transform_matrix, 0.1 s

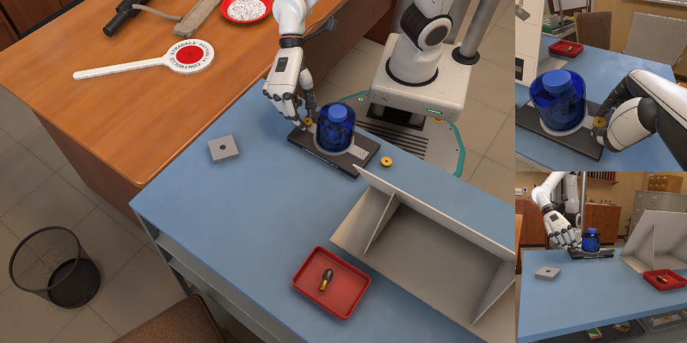R 501 -221 49, 13 46 -88, 97 -23 2, 9, tips 19 46 176, 22 87 178, 10 64 89, -14 61 79, -31 59 72. Base. Camera 1239 -6 926, -50 -26 -82, -39 92 -5
matrix: 0.188 0.974 0.129 0.501 0.859 -0.227 0.459 -0.221 0.476 0.024 -0.879 0.049; gripper: 0.009; thumb: 0.019 0.046 0.176; index: 0.022 0.087 0.178; middle: 0.010 0.064 0.089; ring: -0.014 0.061 0.079; little: -0.031 0.059 0.072
base: 0.000 0.000 0.000

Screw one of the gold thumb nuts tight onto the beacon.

matrix: 0.287 0.942 0.176 0.499 0.836 -0.336 0.435 -0.223 0.469 0.023 -0.883 0.049; gripper: 0.000; thumb: 0.025 0.070 0.168; index: 0.026 0.062 0.169; middle: 0.010 0.063 0.090; little: -0.030 0.059 0.072
